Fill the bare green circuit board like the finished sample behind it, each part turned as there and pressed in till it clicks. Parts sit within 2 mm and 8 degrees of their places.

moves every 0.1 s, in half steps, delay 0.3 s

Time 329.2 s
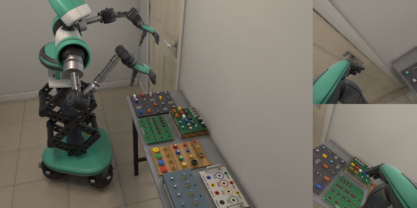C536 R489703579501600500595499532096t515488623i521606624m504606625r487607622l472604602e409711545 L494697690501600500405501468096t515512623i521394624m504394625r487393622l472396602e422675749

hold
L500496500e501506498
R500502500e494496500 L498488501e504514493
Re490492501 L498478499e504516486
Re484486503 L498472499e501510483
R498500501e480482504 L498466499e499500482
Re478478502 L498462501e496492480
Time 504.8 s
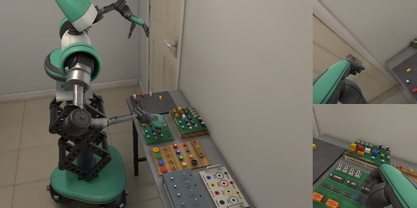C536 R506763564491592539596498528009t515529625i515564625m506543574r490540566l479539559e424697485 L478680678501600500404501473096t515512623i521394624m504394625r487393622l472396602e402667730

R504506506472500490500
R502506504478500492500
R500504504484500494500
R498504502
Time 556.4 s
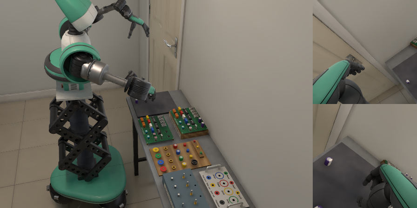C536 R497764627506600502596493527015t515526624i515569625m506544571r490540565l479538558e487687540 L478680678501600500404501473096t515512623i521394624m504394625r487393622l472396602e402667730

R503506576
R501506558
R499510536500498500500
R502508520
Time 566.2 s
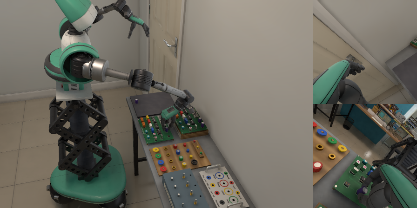C536 R523771564492600496406491467005t515532624i516560626m507545563r490543556l478542551e490680545 L478680678501600500404501473096t515512623i521394624m504394625r487393622l472396602e402667730

R498522496t504533485i505466482
R498526498m500501499r500500499l500500499
R498526498i507466482
hold
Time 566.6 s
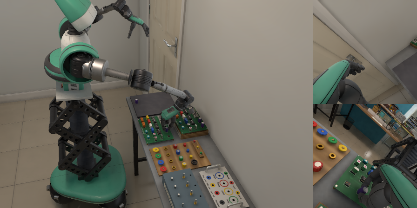C536 R523772564493600496406491467003t514533623i516559625m507544564r490543557l478542552e490681546 L478680679501600500404501473096t515512623i521394624m504394625r487393622l472396602e402667730

hold
hold
R498512498t502517494i503481493
R496500498t500499500i500499500
R498498498i500501500
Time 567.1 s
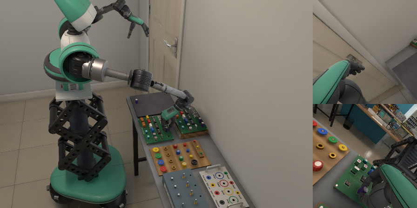C536 R523772565493600495406491467003t514534623i516559625m507545563r490543556l478542551e489682547 L477680679501600500404501473096t515512623i521394624m504394625r487393622l472396602e402667730

R498498500t500499500i500502500
Rt500499500i500502500
R498496500t501498500i500502500
R498488500t501496500i500505500m500499504r500500503l501499503
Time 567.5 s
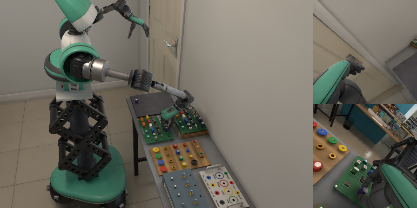C536 R523771564492600496406491467007t514531624i516561626m507545563r490543556l478542551e490681545 L478680678501600500404501473096t515512623i521394624m504394625r487393622l472396602e402667730

R500476500t501496500r500499504
R500460500m499499507r500498507l501498506
R500444498t500499501i499501500m499500504l500499504
R500422498r500501503l500500503
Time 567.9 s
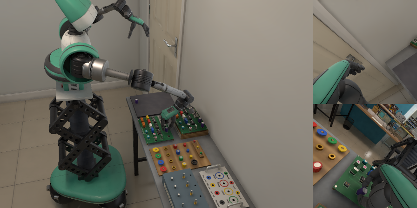C536 R523770564492600495406491467011t515529624i516564626m507545563r490543556l478541551e490680545 L478680678501600500404501473096t515512623i521394624m504394625r487393622l472396602e402667730

R500408500m500500502r500500502l500500502e500440472
R500412500t500501500m500500502r500500502e498444476
R498430500m500500502
R498460500500502502500m500500502l501500501
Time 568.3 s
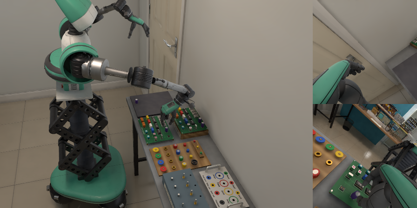C536 R523760564493600496406491467015t515526624i515567626m506544569r490541563l478540557e490672540 L478680678501600500404501473096t515512623i521394624m504394625r487393622l472396602e402667730

R500484500m500500502r500499501
Rm500500502
Rm500500502
Rm500500502
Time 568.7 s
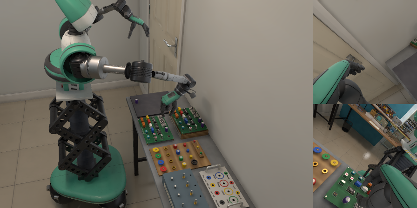C536 R523745564493600496406492467014t515527625i515567626m506544571r490541565l478540558e490663536 L478680678501600500404501473096t515512623i521394624m504394625r487393622l472396602e402667730

R500500502l500499501
R498504506502500498500
R498510518506502498500
R496516530510504496500
R493522544514506494500
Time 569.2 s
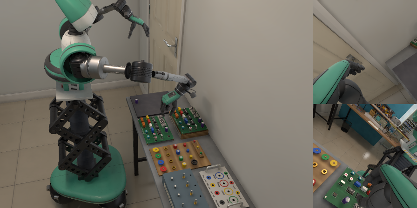C536 R523745564492600496406491467014t515527624i515567626m506543574r490540566l479539559e490664536 L478680678501600500404501473096t515512623i521394624m504394625r487393622l472396602e402667730

R489528558518508492500
R487530574522512490500e502504508
R483532588526516490500
R478530600528520490500
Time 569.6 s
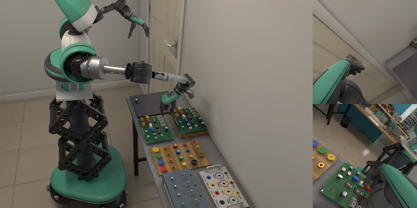C536 R522748570495600502405495469014t515527624i515567626m506543574r490540566l478539560e490665536 L478680678501600500404501473096t515512623i521394624m504394625r487393622l472396602e402667730

R476528612532524490500
R474522624536528493500e500516506
R470514634540534495500e500516506
R468506640540538497500e500522506
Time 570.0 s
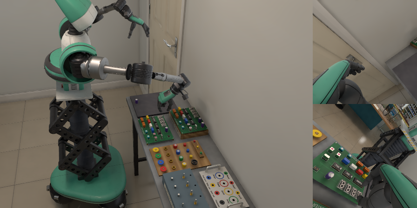C536 R519755588502598518402506479014t515527624i515567626m506543574r490540566l478539560e490667538 L478680678501600500404501473096t515512623i521394624m504394625r487393622l472396602e402667730

R466498642542544501500e498526502
R466490640542548505500e498530504
R468480638542552509500e496530504
R470470632542556513500e496534504
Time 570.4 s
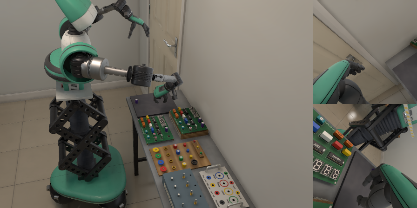C536 R514758615513590541401512504013t515527624i515567626m506543574r490540566l478539560e490671539 L478680678501600500404501473096t515512623i521394624m504394625r487393622l472396602e402667730

R474462622540562519500e496536504
R480456610538564523500e494538504
R485454596536566529500e492538504
R491452580534568533500
